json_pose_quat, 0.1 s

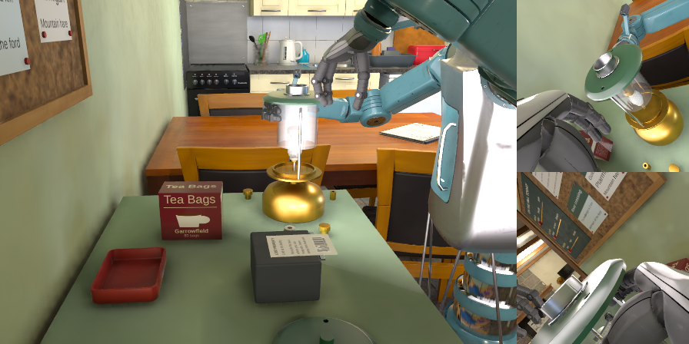R 470 -30 250, -70 72 0, 72 70 0, 89, tips 16 -7 125, 23 98 127, 5 97 127. L 357 121 304, 0 0 -100, -87 50 0, 52, tips 15 -13 124, 24 -80 126, 7 -81 125. Base. Camera 312 959 441, 23 -92 -32, -97 -24 0
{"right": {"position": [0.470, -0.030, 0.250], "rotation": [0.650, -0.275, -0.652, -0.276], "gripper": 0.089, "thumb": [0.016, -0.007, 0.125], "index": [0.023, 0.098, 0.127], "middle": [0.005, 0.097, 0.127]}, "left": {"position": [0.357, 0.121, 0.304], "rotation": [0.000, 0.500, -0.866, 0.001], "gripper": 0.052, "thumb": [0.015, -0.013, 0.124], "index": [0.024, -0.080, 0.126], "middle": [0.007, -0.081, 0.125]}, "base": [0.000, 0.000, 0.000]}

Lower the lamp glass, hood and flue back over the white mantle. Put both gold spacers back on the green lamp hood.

{"right": {"rotation": [0.648, -0.280, -0.650, -0.281], "gripper": 0.075, "thumb": [0.017, 0.023, 0.128], "index": [0.023, 0.086, 0.129], "middle": [0.005, 0.080, 0.126]}, "left": {"position": [0.356, 0.121, 0.304], "index": [0.024, -0.081, 0.126]}}
